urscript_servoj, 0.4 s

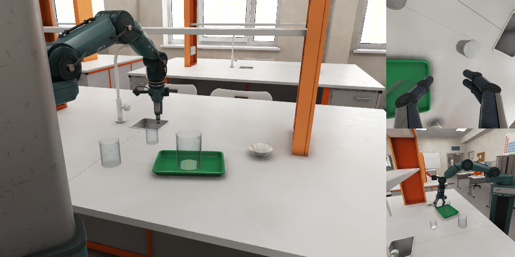R joints 52 1 63 64 11 41 -39, 460 -470 154, 23 -9 -97, 90 -35 25, 51, tips 0 -38 123, 10 28 124, -10 28 124. Torso joints 745. Camera -597 -92 503, 84 -42 -34, -45 -89 0
servoj([0.8994, 0.0152, 1.0970, 1.1213, 0.1926, 0.7138, -0.6734])
rq_move(132)
set_thumb([0.000, -0.038, 0.123])
set_index([0.010, 0.028, 0.124])
set_middle([-0.010, 0.028, 0.124])
set_torso([0.745])

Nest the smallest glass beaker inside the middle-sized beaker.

servoj([0.8298, -0.0036, 1.2907, 0.9344, 0.2369, 0.6157, -0.5882])
rq_move(196)
set_thumb([0.000, -0.020, 0.122])
set_index([0.010, 0.017, 0.123])
set_middle([-0.010, 0.017, 0.123])
